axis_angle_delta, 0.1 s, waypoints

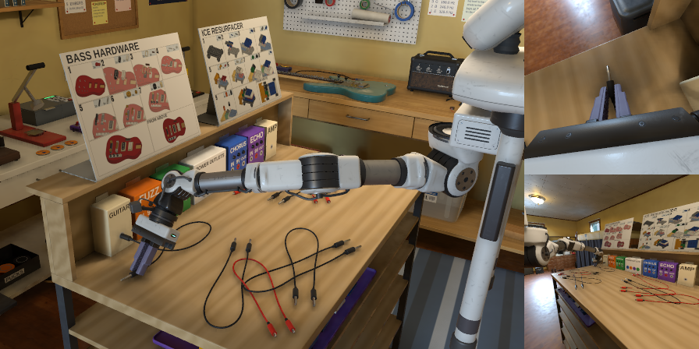R 848 465 868, 10 61 -79, 99 -16 0, 12. Base. Camera 67 1304 1600, 43 -81 -39, -87 -48 3

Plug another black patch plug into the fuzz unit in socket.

position: 0.1 -0.3 3.4; rotation: -0.85 -0.47 0.23 0.2; gripper: 0.0
base: 0.0 0.0 0.0
